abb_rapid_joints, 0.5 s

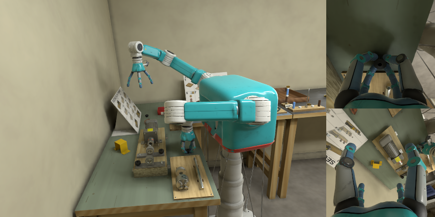R joints 114 66 -80 82 -63 107 134, 466 -280 372, 0 0 -100, 0 100 0, 126, tips 0 -73 123, 72 0 123, 0 72 123, -72 0 123. L joints 98 12 -97 112 -95 66 -24, 249 -30 9, 0 1 -100, -80 -60 -1, 21, tips 0 16 123, 17 0 123, 0 -19 122, -17 0 123. Torso joints 458. Base. Camera 500 959 634, -12 -93 -33, -98 16 -8
T_ROB_R: MoveAbsJ [114.4,65.6,-80.2,82.0,-63.1,107.2,134.1], vmax, fine, tool0;
T_ROB_R: g_MoveTo 126.1;
T_ROB_R: Set_thumb [0.0,-72.6,123.2];
T_ROB_R: Set_index [72.4,0.0,123.3];
T_ROB_R: Set_middle [0.0,72.4,123.3];
T_ROB_R: Set_ring [-72.4,0.0,123.3];
T_ROB_L: MoveAbsJ [97.9,12.0,-96.5,112.3,-94.9,66.2,-23.8], vmax, fine, tool0;
T_ROB_L: g_MoveTo 21.1;
T_ROB_L: Set_thumb [0.0,15.9,122.6];
T_ROB_L: Set_index [17.4,0.0,122.6];
T_ROB_L: Set_middle [0.0,-18.6,122.4];
T_ROB_L: Set_ring [-17.1,0.0,122.7];
Set_torso [458.0];
Set_base [0.0,0.0,0.0];

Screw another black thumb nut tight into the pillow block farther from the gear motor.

T_ROB_R: Set_middle [0.0,72.3,123.3];
T_ROB_R: Set_ring [-72.3,0.0,123.3];
T_ROB_L: MoveAbsJ [99.1,13.6,-95.0,113.4,-93.2,67.1,-24.4], vmax, fine, tool0;
T_ROB_L: g_MoveTo 6.4;
T_ROB_L: Set_thumb [0.0,0.6,114.0];
T_ROB_L: Set_index [-5.6,0.0,108.5];
T_ROB_L: Set_middle [0.0,4.4,109.4];
T_ROB_L: Set_ring [6.5,0.0,108.7];
Set_base [0.1,0.0,0.0];
